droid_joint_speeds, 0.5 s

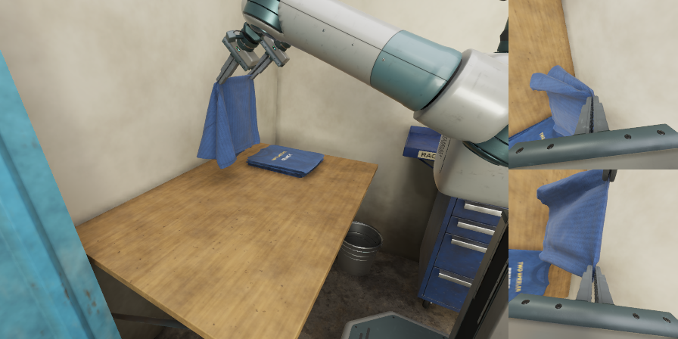R joints 111 41 -95 84 -103 62 -45, 845 -263 441, 71 11 -69, 69 1 72, 6. L joints 116 7 -104 71 -103 62 -20, 844 -47 442, 72 -11 -69, 69 2 72, 3. Torso joints 721. Base. Camera 204 770 538, 48 -78 -41, -85 -52 -1

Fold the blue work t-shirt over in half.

[0.00, -0.02, 0.00, 0.00, -0.01, 0.01, 0.01, 0.97, 0.00, 0.02, 0.00, 0.02, 0.00, -0.01, 0.00, 0.99, 0.000, 0.000, -0.125, 0.001]
